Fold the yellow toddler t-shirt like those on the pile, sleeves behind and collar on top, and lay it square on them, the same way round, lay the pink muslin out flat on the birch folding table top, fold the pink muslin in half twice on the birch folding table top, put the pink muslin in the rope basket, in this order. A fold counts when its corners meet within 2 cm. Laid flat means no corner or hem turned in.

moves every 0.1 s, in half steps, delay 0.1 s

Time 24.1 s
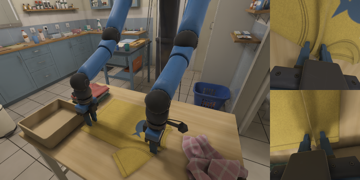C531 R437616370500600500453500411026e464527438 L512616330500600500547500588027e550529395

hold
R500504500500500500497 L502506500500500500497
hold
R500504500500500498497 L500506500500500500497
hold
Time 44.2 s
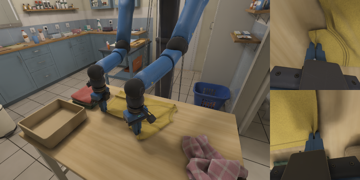C531 R448616392500600500453500412003e476549467 L494616351499600499586501551006e546538409

R503504506 L505506505
R503504506 L507506505
R503504506 L507506505
R503504506 L507506505
hold
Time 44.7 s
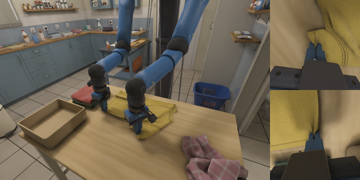C531 R449616393500600500453500412003e476550468 L495616352499600499586501551006e547539410

R504504504 L505506505
R503504506 L507506505
hold
hold
hold
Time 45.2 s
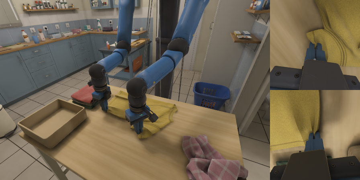C531 R449616394500600500453500412003e477550469 L496616353499600499586501551006e548540411

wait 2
R502500502500500500490 L504494504500498500490
R502492504498500502500 L505482507498494502500
R501484506496500504500 L505466511496490504500
R503478506494500503500 L508456515494488503500
R503478508492500503500 L510458519494486503500
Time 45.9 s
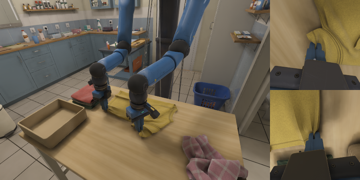C531 R450614395499600498453498412003e477551471 L496612354498600498584503554005e551543414

R505482511492500503500 L512464521493482505500
R505486509491500505500 L514470522493480507500
R505488509489500507500 L515474524491478507500
R505490511489500507500 L517476530491476509500
R507490513489500507500 L518478534491476509500
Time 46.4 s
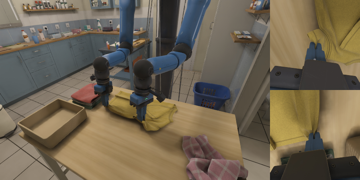C531 R451610397494599489454488412003e480554479 L500602360494599489573512567005e558549424

R509490513489500505500 L520480537493476509500
R507492513489500505500 L522484537493476509500
R507496513489500507500 L520488535491476509500
R507496513487500507500 L518492532491478509500
R507498513487500505500 L518498532493478511500
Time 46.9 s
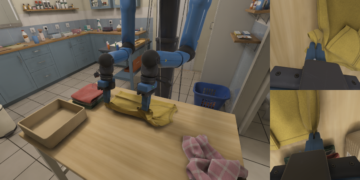C531 R453607401489597479455476414003e484556488 L505597370488597479554524581005e569554436

R507500513489500505500 L518502532495476511500
R507502511489500507500 L516504532494478513500
R507502511489500507500 L516508532492478513500
R507504511489500505500 L516512532492478513500
R507506513489500505500 L516514532494478513500
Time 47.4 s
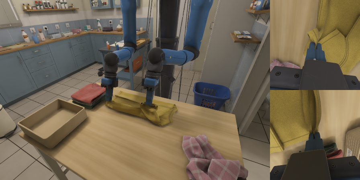C531 R454607404484594469456465417003e487557498 L510598378483594469532535588005e580557448

R505506513489500507500 L517514530494478513500
R505506511489500507500 L517516530494478513500
R507508511489500507500 L517518530494480513500
R507508511489500507500 L517522530494480515500
R507510513489500505500 L517526530494482515500
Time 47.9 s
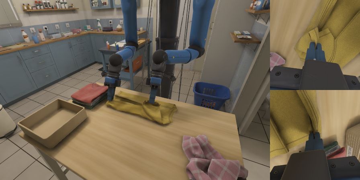C531 R456609407478589460458454421003e490557508 L514602387479589460509543590004e592556457

R507510513489500505500 L515530528494484513500
R505510509489500505500 L511526523495486511500
R503508506494498503500 L508520517497490510500
L505512509
R500500500498500500500
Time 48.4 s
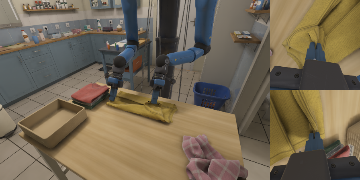C531 R457612410475584452461446425003e492556515 L518609394474584452490547588004e602554461

R500500500
hold
hold
L505500507498498500500
R500500500498500502500 L511502513496498502500
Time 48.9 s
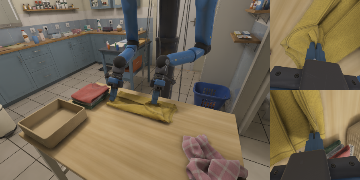C531 R458612410475584451461445426003e492556516 L518609394474584452490547588004e603554461

R502500502 L512502518
R502500504498500502500 L512502518498500502500
R502500502496500502500 L514502516498500502500
L511502513498500502500
L507502509
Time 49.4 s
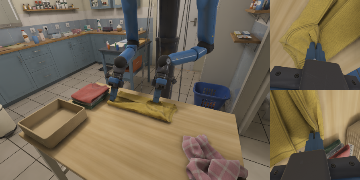C531 R458612410474582450462443427003e492555517 L521610398474582450489549586004e608553463

hold
hold
hold
R500500502500500502519 L500498500500500500518
hold
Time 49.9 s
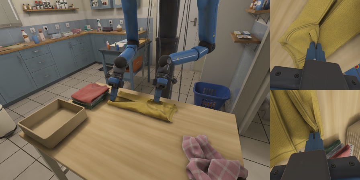C531 R458612410474582449462443427003e492555517 L522610399473582449489549586004e610552463

hold
L500500500
hold
hold
hold
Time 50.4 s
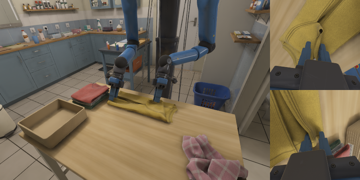C531 R458612411473582449462443427022e492555518 L522610399473582449489549586022e610552463

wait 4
R507488511502500498500 L507488513502500498500
R513474524504500496500 L511474523504498498500
R512464521508496497500 L511462523510492501500
R507458513514492498500 L510458517514482504500
R503458506516490498500 L505458513517476506500
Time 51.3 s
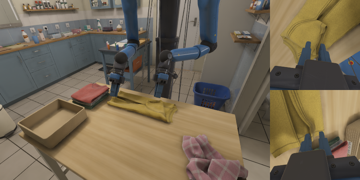C531 R460606415476585453463447424022e493555520 L524604404475585453484545588022e612551463

R502462502516490498500 L499462508517472508500
R500466500516488498500 L497466506517470508500
R500468500516488500500 L498468504517470508500
R498468498516484500500 L498466504517470510500
R496468498514480502500 L496468504513468510500
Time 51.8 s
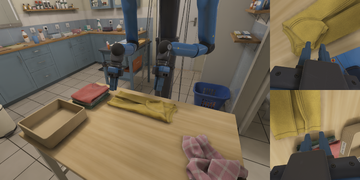C531 R460596415481591464471460413022e491556514 L524594405480590461457528586022e608553462

R493470495512480501500 L494470501511468509500
R491472491512480501500 L494470499511468509500
R487474486512480501500 L494472497511468509500
R484476484512480501500 L490474497513468510500
R482478484514480502500 L490474497513468510500
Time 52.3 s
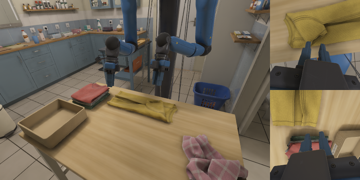C531 R458588413486595472490470405022e489557503 L523586406483592465431514571022e602554460

R480478484512480501500 L490476497511470507500
R482484486510484501500 L492482497509476505500
R487490488508488501500 L494486497505482505500
R495494493 L496492498502490504500
hold
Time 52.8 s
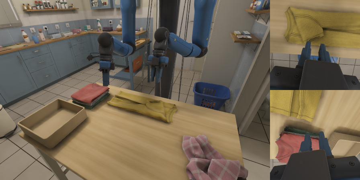C531 R453584409489597479505479402022e485556492 L520580405484594469416503554022e596556457

L500500500500500500500
hold
R498500500500500500518 L498500502500500500518
R492498499500496502500 L485502508502500498500
R484496500500492502500 L470506519504498496500
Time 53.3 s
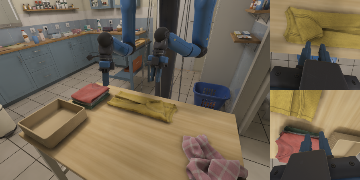C531 R453584409489597479505479402024e485556491 L520580405484594470416503553023e595556457

R472496499502488502500 L452510529506496497500
R466496500504486502500 L439514535508496497500
R464498502504484502500 L433518538510496497500
R464498502504484502500 L435522539510496497500
R466496502504484502500 L439526537510496497500
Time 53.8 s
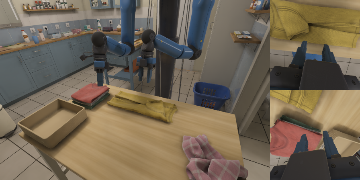C531 R445583409490597480518482403040e483556489 L505584414488596476414502551040e584557451

R467498504504484502500 L441526535510498497500
R469498506504484502500 L441528535510498497500
R469498506504484502500 L441530535510496497500
R469500508504482504500 L442532533510496497500
R471500511504482504500 L444532532510496497500
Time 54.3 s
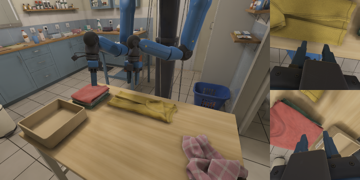C531 R436583410491598482534486407040e479555485 L488593423493599485412501547040e570556448

R472502513506480503500 L446536530511498495500
R472504513508476501500 L448540530513500495500
R474508513508474501500 L448546528513500493500
R476510513508476501500 L451548526513500495500
R479508512506482501500 L461540520510500497500
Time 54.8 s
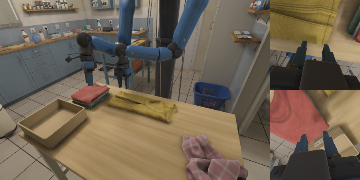C531 R428584414492599486554492416040e476554484 L473604431499600495411501546040e555552446

R485504508504486500500 L474528513506500497500
R493502505 L487514509
hold
L500498500502500502500
hold
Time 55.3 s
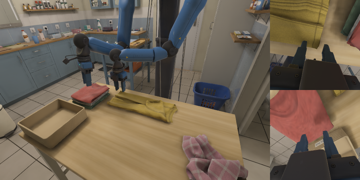C531 R425585415493599487560494421040e474554483 L468610434500600500411501546040e547549446

hold
L500514498
L500528498
L500532496
L498528496
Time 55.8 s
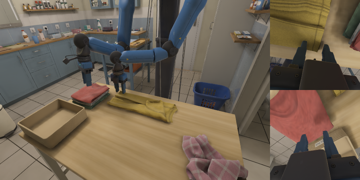C531 R425585415493599487560494421040e474554483 L468614434500600500411500546040e548549445

L500516498
hold
L502508500
hold
hold
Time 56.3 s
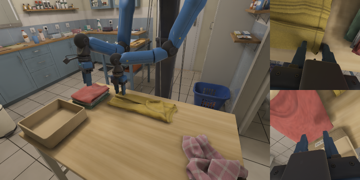C531 R426585415493599487560494421040e474554483 L468616433500600500411500546041e547549445

L502508500500500500497
hold
hold
hold
L502508500502502500497
hold
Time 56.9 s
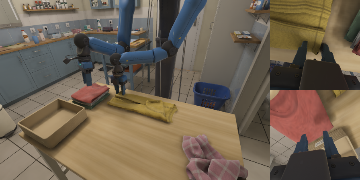C531 R426585415493599487560494421040e474554483 L468616433500600499411501546038e547549445

L500508502502500502497
hold
L502508500502500500497
hold
L500508502500500500497
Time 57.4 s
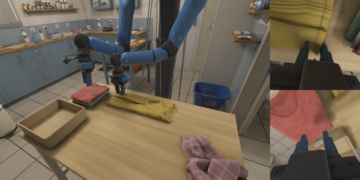C531 R426585415493599487560494421040e474554483 L468616433500600500411500546031e547549445

hold
L502508502502500502497
hold
L502508500502500500497
hold
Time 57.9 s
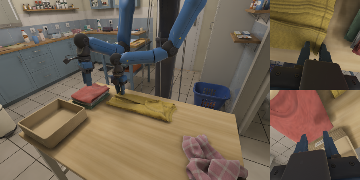C531 R426585415493599487560494421040e474554483 L468616433500600499411500546026e547549445

L500508502502500500497
hold
L502508502500500500497
hold
L502508502502500500497
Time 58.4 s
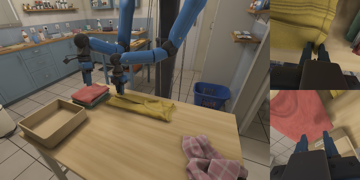C531 R426585415493599487560494421040e474554483 L468616433500600499411501546020e547549445

hold
L502508502502502500497
hold
L500508502502500500497
hold
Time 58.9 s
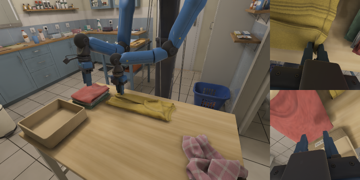C531 R426585415493599487560494421040e474554483 L468616433500600500412500547015e547549445

L502508500500500500497
hold
L502508502502500500497
hold
hold
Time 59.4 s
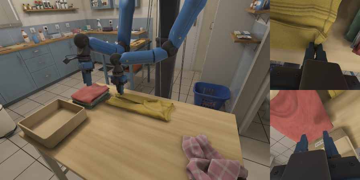C531 R426585415493599487560494421040e474554483 L468616433500600500412500547009e547549445

L502508500
L504508500500500500500
L506508499
L506508499500500500497
L508508497
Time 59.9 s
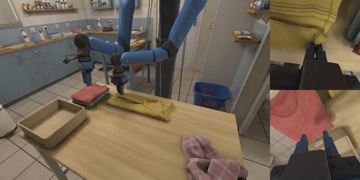C531 R425585415493599487560494420040e474554483 L468616433500600499412500547009e547549445

L510508497
L510508497
L510508497
L510508497
hold
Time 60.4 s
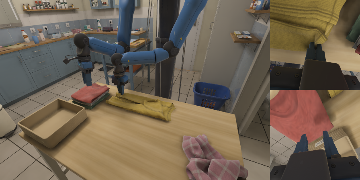C531 R425585415493599487560494421040e474554483 L470616432499600499412500547005e548550445

L510508497
hold
L510508497
L510508497
L510508497
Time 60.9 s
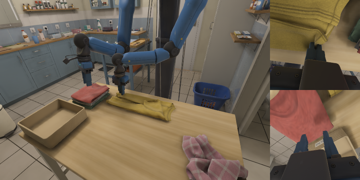C531 R425585415493599487560494421040e474554483 L471616432499600499412500547005e550550445

hold
hold
R510500499502498500500 L506506499504500504500
R523502497502496498500 L506504499507500511500
R535506494504494498500 L506502499512500518500
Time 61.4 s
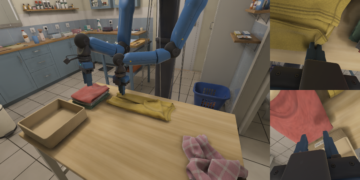C531 R427586415494599488561494421040e475554483 L471615432496600501412496547005e551551445

R545510493504492498500 L504498498514500522500
R550514490504492498500 L504496498515500526500
R552518488504494498500 L502496500515500526500
R554522488506492499500 L500496502511500523500
R556526486506488497500 L500496502510500519500
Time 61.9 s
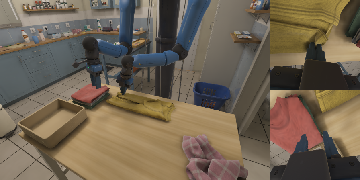C531 R440589413495600492566497425040e479555484 L472614431475596513415472545005e562554445

R558536483509486495500 L500498502507500513500
R558546483511486495500 L500500500505500509500
R544554485509486495500 L500500500
R525558489504488496500 L500500500502500502500
R513554493500490498500
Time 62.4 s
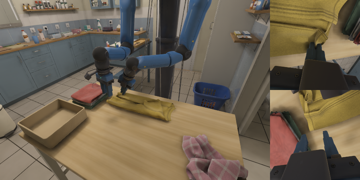C531 R454602408500600500575500434040e481555483 L472614432466592518418462543005e567555445

R504542498
R502522500498498500500
hold
R500500500
hold
